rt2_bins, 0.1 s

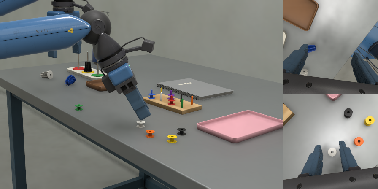R 557 -325 41, 45 -21 -87, -42 -91 0, 37. L 514 78 126, 1 0 -100, -90 -43 -1, 94. Camera 87 -1111 323, 49 83 -26, 86 -51 2

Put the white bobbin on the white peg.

0 128 128 125 128 128 128 153 128 128 128 128 128 128 0
